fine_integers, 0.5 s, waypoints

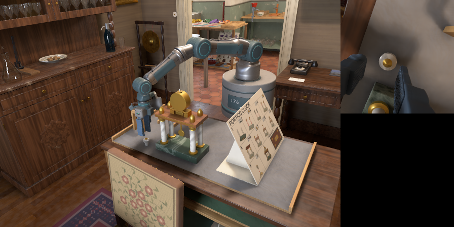R 734 -280 97, 0 1 -100, -99 -12 0, 46. Base. Camera 1615 543 796, -71 -54 -45, -58 82 -6
73427,-28011,9722,-23483,20786,32,4554,0,0,0

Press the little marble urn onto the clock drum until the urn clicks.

73467,-27952,7909,-23483,20787,40,4554,6,-6,-2
